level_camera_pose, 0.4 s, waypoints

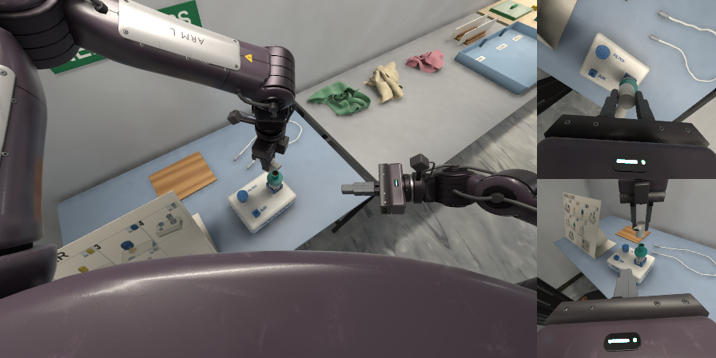R 197 472 229, -87 45 19, 21 0 98, 0. L -1 493 328, -3 100 1, 39 0 92, 30. Base. Camera 1526, 0 88 48, 100 0 0
R549618307413545519521500598000 L500623332497600501539500592030 B500500500

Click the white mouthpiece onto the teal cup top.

R549618307413546519522500598000 L505625332497600502555500584000
